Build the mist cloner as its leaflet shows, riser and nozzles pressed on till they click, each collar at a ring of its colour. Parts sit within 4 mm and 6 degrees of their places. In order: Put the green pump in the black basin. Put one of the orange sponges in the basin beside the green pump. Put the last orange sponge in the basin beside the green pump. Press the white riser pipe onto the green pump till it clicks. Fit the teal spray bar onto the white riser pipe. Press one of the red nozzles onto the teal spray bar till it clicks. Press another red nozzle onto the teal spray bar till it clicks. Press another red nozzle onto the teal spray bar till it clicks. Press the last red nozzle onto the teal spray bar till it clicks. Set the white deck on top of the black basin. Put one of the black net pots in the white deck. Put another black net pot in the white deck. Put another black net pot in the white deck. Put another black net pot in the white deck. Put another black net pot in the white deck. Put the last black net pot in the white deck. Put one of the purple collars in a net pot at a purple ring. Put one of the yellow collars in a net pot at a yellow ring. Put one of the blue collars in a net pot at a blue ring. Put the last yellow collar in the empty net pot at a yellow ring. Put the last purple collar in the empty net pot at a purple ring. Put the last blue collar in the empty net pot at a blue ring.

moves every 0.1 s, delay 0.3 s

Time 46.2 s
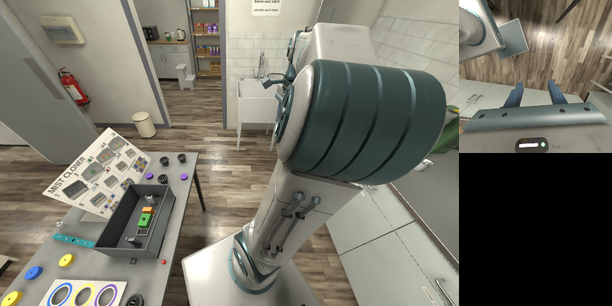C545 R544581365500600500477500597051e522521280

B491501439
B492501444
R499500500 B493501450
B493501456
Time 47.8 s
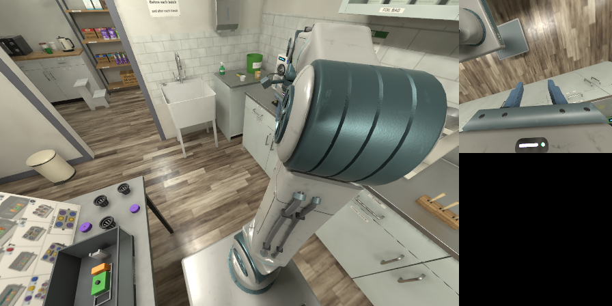C545 R544581365500600500477500597051e521521281

B547500496
B554500495
B559499495
B563499496
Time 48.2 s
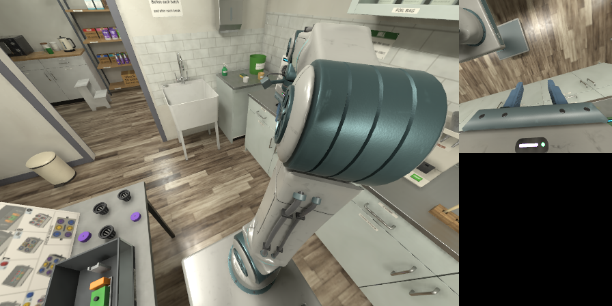C545 R544581365500600500477500597051e522521280

B567499497
B570499499
R499500501 B572499499
B573499500
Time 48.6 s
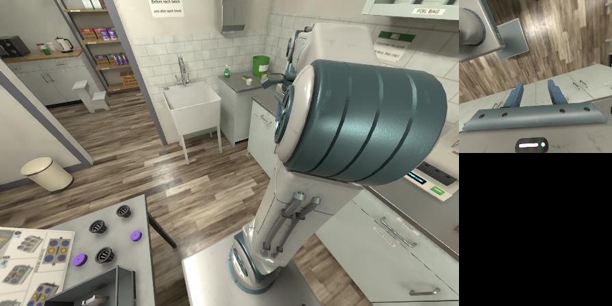C545 R544581365500600500477500597051e520521283

B573499501
B573499501
B571500502
B569500502
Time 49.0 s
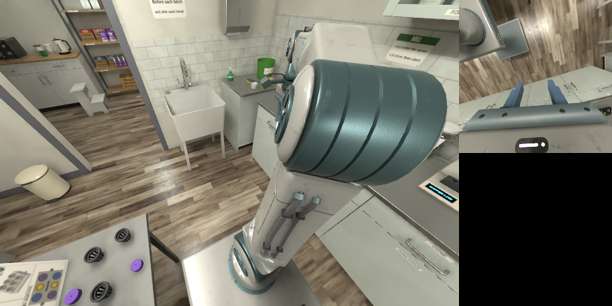C545 R544581365500600500477500597051e520521283

B566500502
B562500501
B557500501
B552500501
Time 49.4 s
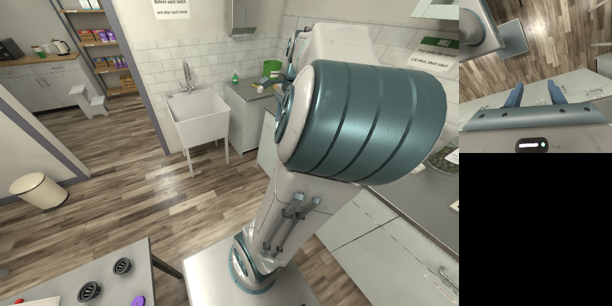C545 R544581365500600500477500597051e521521283

B547500500
B540500500
B533500500
B525500501
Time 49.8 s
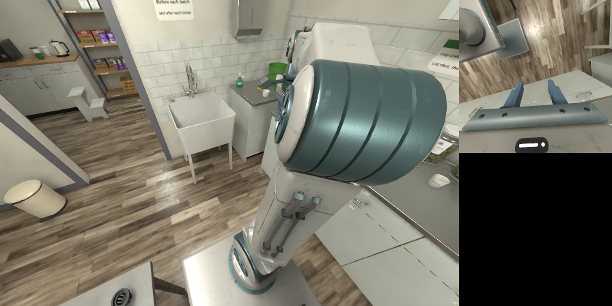C545 R544581365500600500477500597051e521521282

B517500500
B510500500
B504500501
B504500504
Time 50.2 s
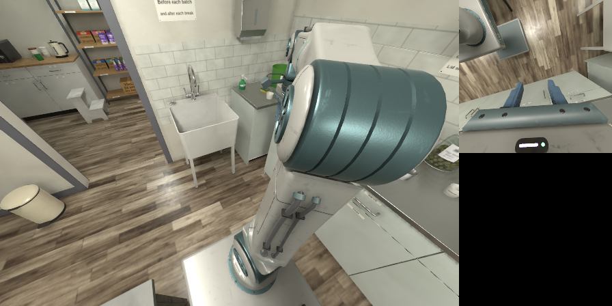C545 R544581365500600500477500597051e522521279

B508500508
B513500513
B518500517
B523500521
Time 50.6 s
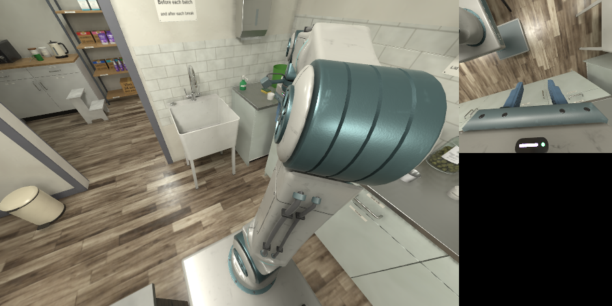C545 R544581365500600500477500597051e522521281

B528500524
B532500528
B537501532
R499500500 B541501536
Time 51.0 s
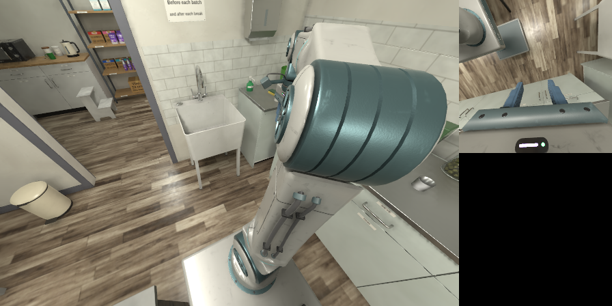C545 R544581365500600500477500597051e522521280

B545501539
B548502541
B552502546
B556502548
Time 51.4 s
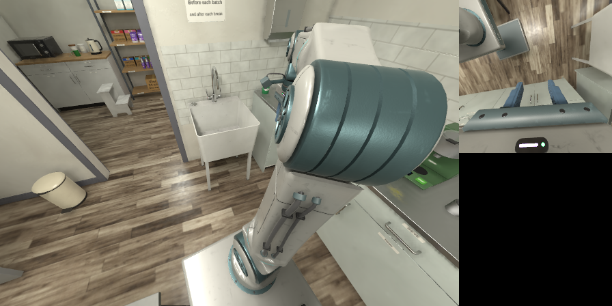C545 R544581365500600500477500597051e521521282

B560503550
B562503554
B565503556
B567504557
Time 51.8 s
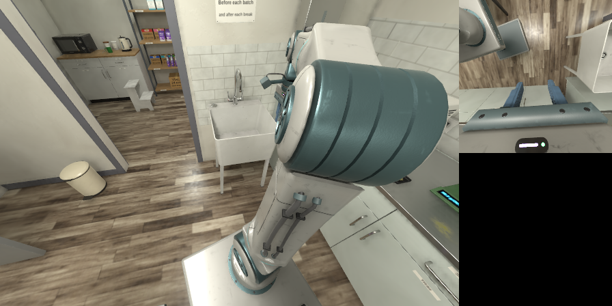C545 R544581365500600500477500597051e520521282

B570504560
B572504561
R499500500 B573504561
B574505564
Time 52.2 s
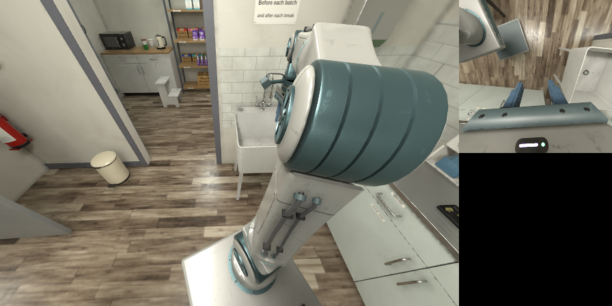C545 R544581365500600500477500597051e522521280

B576505564
B577505564
B577505564
B577505565
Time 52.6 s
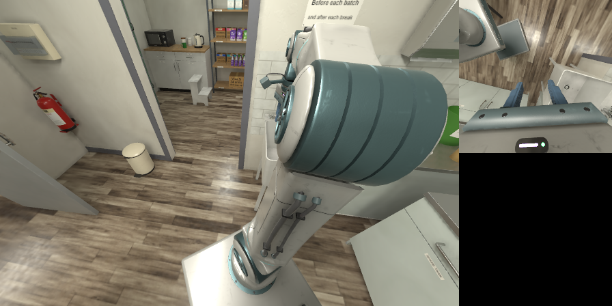C545 R543581365500600500477500597051e520521283

B577505564
B576505564
B575505564
B574505563
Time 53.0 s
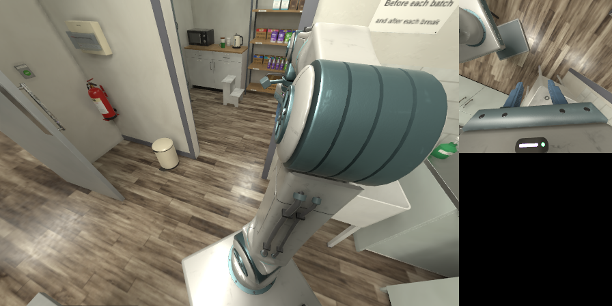C545 R544581365500600500477500597051e520521283

B573505561
B572505559
B570504557
B567504555
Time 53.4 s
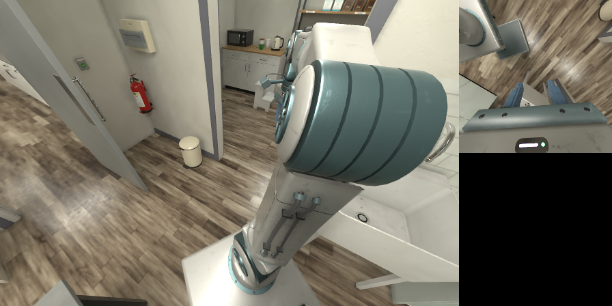C545 R544581365500600500477500597051e520521283

B565504554
B562504553
B559504549
B556503546
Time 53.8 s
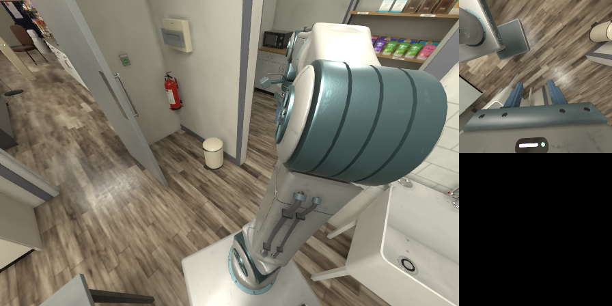C545 R544581365500600500477500597051e522521279

B552503542
B548503539
B545502536
B541502530
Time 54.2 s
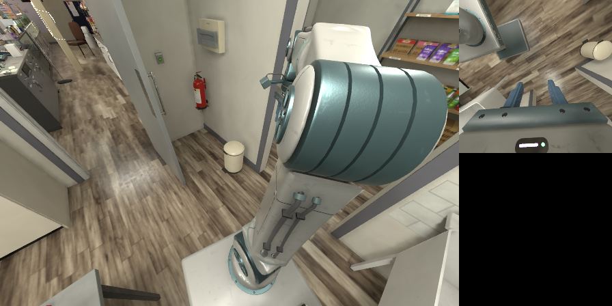C545 R544581365500600500477500597051e521521282

B536502526
B532501523
B527501518
R501500500 B523501515
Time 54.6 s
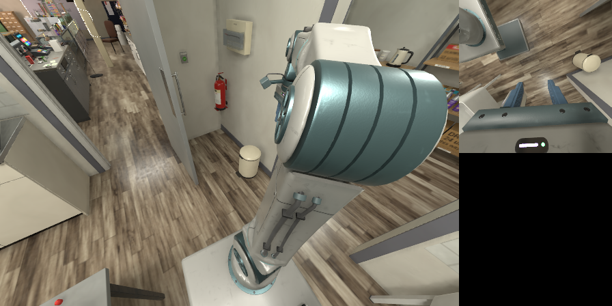C545 R544581365500600500477500597051e521521281

B518501512
B514501508
B509500504
B504500502
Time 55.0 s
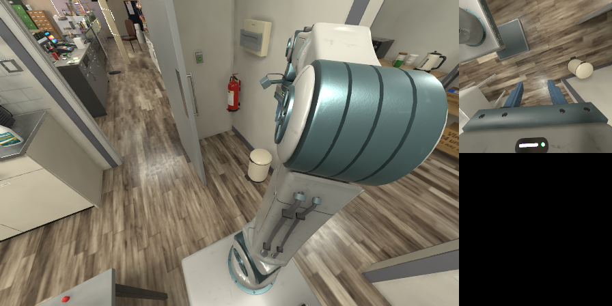C545 R544581365500600500477500597051e522521280

hold
hold
hold
R500500500
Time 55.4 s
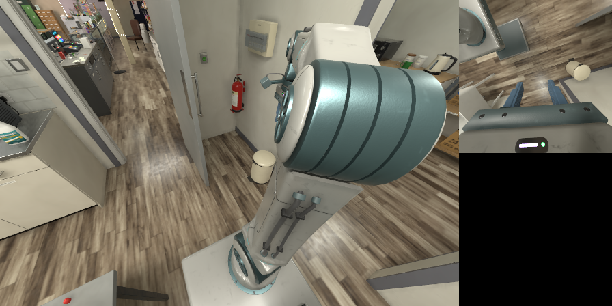C545 R544581365500600500477500597051e522521279

hold
hold
hold
hold
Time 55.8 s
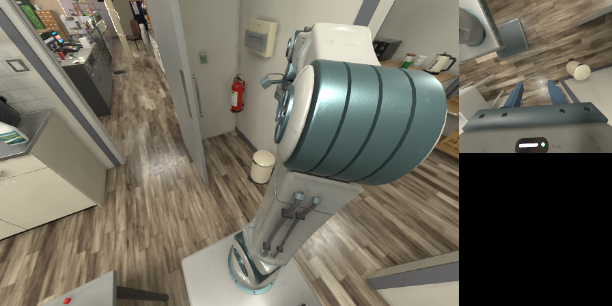C545 R544581365500600500477500597051e522521279

hold
hold
B502500501
B506500505
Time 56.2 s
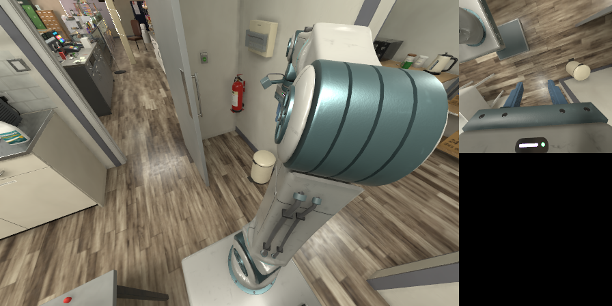C545 R544581365500600500477500597051e522521279

B511500509
B516500513
B520500517
B525500521
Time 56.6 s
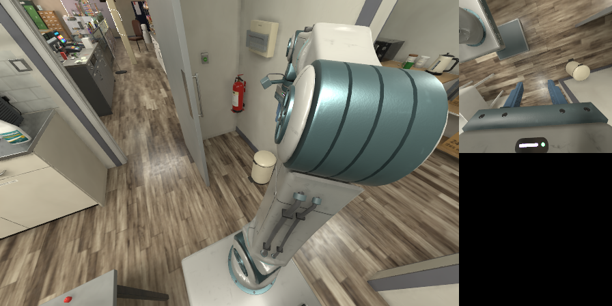C545 R544581365500600500477500597051e522521280

B530501525
R499500501 B535501528
B539501532
B543501536
